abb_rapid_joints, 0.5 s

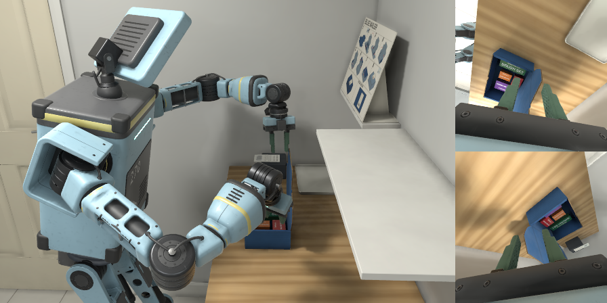R joints 72 33 -57 99 78 -78 -6, 503 -80 200, 14 51 -85, -88 45 13, 40. L joints 102 53 -87 85 98 -86 -44, 525 318 239, 3 -19 -98, 97 22 -1, 40. Torso joints 501. Base. Camera 486 -1110 865, -10 91 -41, 100 9 -4
T_ROB_R: MoveAbsJ [72.1,33.0,-57.1,98.7,77.6,-78.0,-5.5], vmax, fine, tool0;
T_ROB_R: g_MoveTo 40.0;
T_ROB_L: MoveAbsJ [102.2,52.6,-87.4,85.4,98.2,-85.6,-44.3], vmax, fine, tool0;
T_ROB_L: g_MoveTo 40.2;
Set_torso [501.2];
Set_base [0.0,0.0,0.0];

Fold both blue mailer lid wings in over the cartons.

T_ROB_R: MoveAbsJ [76.7,25.0,-56.8,81.6,85.2,-80.2,-36.0], vmax, fine, tool0;
T_ROB_L: MoveAbsJ [104.0,45.4,-89.5,76.6,98.7,-88.0,-57.8], vmax, fine, tool0;
Set_torso [500.0];
Set_base [0.1,0.0,0.0];
